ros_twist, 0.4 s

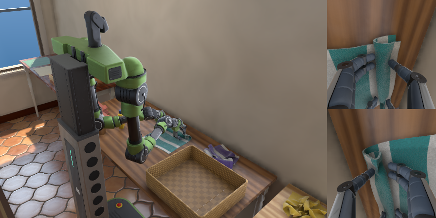R 581 -78 832, 44 0 -90, -90 0 -44, 29, tips 0 -24 146, 12 22 147, -12 22 147. L 565 84 830, 44 0 -90, 90 0 44, 29, tips 0 24 145, 12 -22 146, -12 -23 146. Base. Camera -564 -1196 1920, 57 66 -48, 76 -65 1

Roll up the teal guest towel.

right_twist: {linear: {x: -0.002, y: 0.001, z: 0.039}, angular: {x: 0.00, y: 0.43, z: 0.00}}
right_gripper: {position: 0.029}
right_thumb: {thumb_x: 0.000, thumb_y: 0.000, thumb_z: 0.000}
right_index: {index_x: 0.000, index_y: 0.000, index_z: 0.000}
right_middle: {middle_x: 0.000, middle_y: 0.000, middle_z: 0.000}
left_twist: {linear: {x: -0.002, y: -0.002, z: 0.039}, angular: {x: -0.01, y: 0.42, z: 0.02}}
left_gripper: {position: 0.029}
left_thumb: {thumb_x: 0.000, thumb_y: 0.000, thumb_z: 0.000}
left_index: {index_x: 0.000, index_y: 0.000, index_z: 0.000}
left_middle: {middle_x: 0.000, middle_y: 0.000, middle_z: 0.000}
cmd_vel: {linear: {x: 0.000, y: 0.000}, angular: {z: 0.000}}
